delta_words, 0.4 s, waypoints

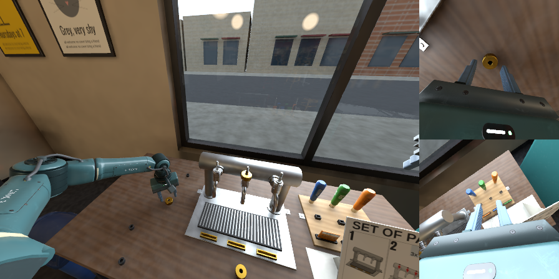R 513 229 255, 31 85 42, 82 -1 -58, 31. L -196 568 436, 0 100 2, -91 1 -41, 53. Base. Head 15 30. Camera 609, 0 51 86, 100 0 0

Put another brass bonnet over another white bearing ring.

R right 0 L down 26 near 2 tipaway 0 B500500500
